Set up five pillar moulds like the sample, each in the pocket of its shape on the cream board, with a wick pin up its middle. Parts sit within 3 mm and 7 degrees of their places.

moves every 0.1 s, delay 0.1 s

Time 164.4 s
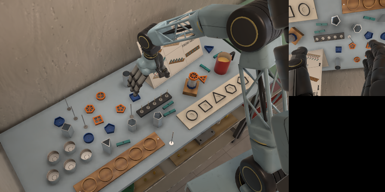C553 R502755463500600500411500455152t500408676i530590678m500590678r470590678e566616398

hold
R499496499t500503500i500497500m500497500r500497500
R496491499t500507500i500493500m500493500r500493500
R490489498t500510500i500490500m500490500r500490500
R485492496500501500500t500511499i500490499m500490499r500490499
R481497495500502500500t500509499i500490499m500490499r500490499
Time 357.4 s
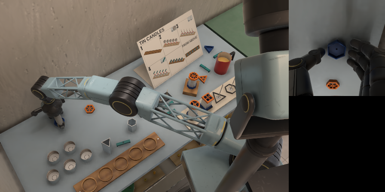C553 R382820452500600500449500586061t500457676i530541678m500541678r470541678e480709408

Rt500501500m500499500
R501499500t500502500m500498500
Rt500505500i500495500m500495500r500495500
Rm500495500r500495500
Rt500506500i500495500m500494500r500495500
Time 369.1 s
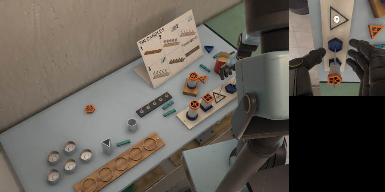C553 R614796499499600502441498581058t500459676i530539678m500540678r470539678e607628438

R453475479
R450482479499501500500
R449489478499501500500
R448493478499502500500
R448497476499502500500
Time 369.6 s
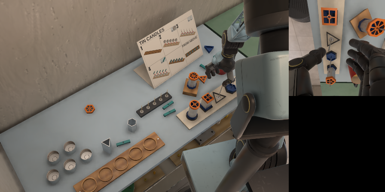C553 R588783488500600502443499582058t500459676i530539678m500540678r470539678e590617424

R447500477499502500500
R447503476499502500500
R447503477500502501500
R448503477500502501500
R448503477500502500500
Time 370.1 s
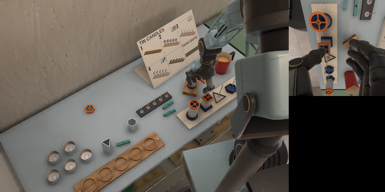C553 R564784477500600501446499584058t500459676i530539678m500540678r470539678e578616420

R447504477499503500500
R447504476e468502489
R448503477500502501500
R448503477500502500500
R447504477500503500500
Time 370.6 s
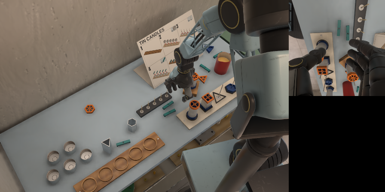C553 R538785466500600501449500586058t500459676i530539678m500540678r470539678e562616414

R448505477
R448505477500502501500
R448506476
R448508477500502500500
R449510477
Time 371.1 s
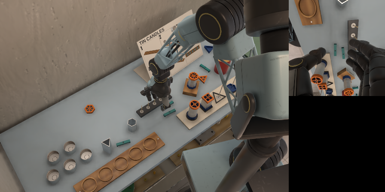C553 R511788455500600501453500588058t500459676i530539678m500540678r470539678e546619409

R449512477500501501500
R451516478
R456522480
R463527483500500500500
R476527489
